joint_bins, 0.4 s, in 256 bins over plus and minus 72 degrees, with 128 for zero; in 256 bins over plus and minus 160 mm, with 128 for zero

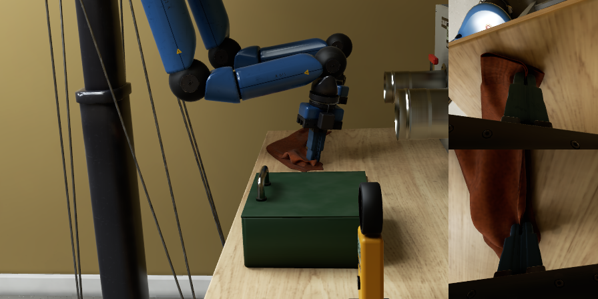R joints -10 6 94 4 -111 78, 429 -143 23, -19 3 -98, 91 39 -17, 2. L joints -5 10 89 8 -111 -112, 447 152 23, -22 -12 -97, 85 -50 -13, 2. Torso joints 816. Base. Camera 469 -1682 453, -16 95 -25, 99 15 -6

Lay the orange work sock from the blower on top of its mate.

128 129 127 128 128 128 0 128 129 127 128 128 128 0 128 128 128 128
